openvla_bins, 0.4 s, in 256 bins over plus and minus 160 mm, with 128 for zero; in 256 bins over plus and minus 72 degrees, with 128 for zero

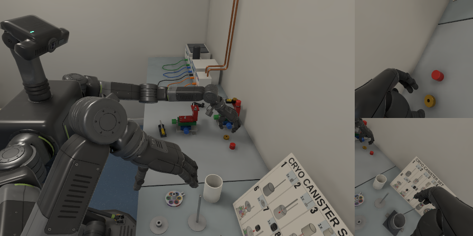R -30 138 482, -2 82 57, 96 -14 24, 96, tips 15 -12 123, 21 106 124, 4 106 125, -13 107 122, -28 104 102. L 259 53 1115, 5 69 72, -94 -21 26, 43, tips 15 -18 125, 24 -76 126, 7 -76 125, -10 -40 66, -21 -39 60. Base. Camera 746, 2 -82 -57

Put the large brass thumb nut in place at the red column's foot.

128 128 128 128 128 128 255 128 128 128 128 128 128 128 128 128 128 128 128 128 128 128 129 138 135 130 130 129 114 128 128 128 128 128 128 128 128 128 128 128 128 128 128 128 128 128 128
